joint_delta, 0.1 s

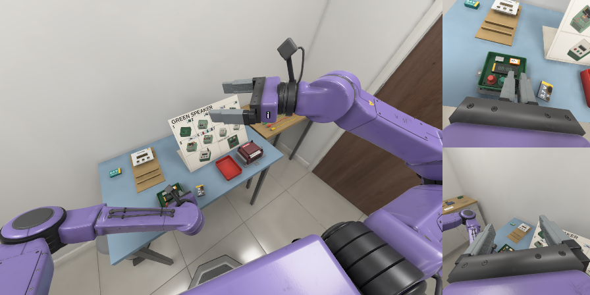R joints 163 87 51 138 106 37 -14, 419 -131 512, 59 78 -21, 81 -57 14, 94. L joints 76 24 70 122 -23 126 75, 440 59 89, 74 19 -64, 25 -97 0, 12. Torso joints 831. Base. Head -19 48. Camera 125 -26 696, 63 -22 -74, -33 -95 0

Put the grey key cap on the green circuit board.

L484504499483496478507488
